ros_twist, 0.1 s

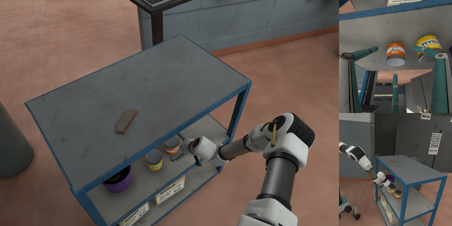R 346 -759 720, 47 -38 -80, 86 42 30, 115, tips 0 -64 200, 55 32 199, -56 32 200. Base. Camera 160 -110 1774, 22 -61 -76, -94 -34 0

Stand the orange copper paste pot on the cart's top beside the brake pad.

twist: {linear: {x: 0.073, y: -0.072, z: -0.054}, angular: {x: 0.02, y: 0.01, z: -0.08}}
gripper: {position: 0.116}
thumb: {thumb_x: 0.000, thumb_y: 0.000, thumb_z: 0.000}
index: {index_x: 0.000, index_y: 0.000, index_z: 0.000}
middle: {middle_x: 0.000, middle_y: 0.000, middle_z: 0.000}
cmd_vel: {linear: {x: 0.000, y: 0.000}, angular: {z: 0.00}}
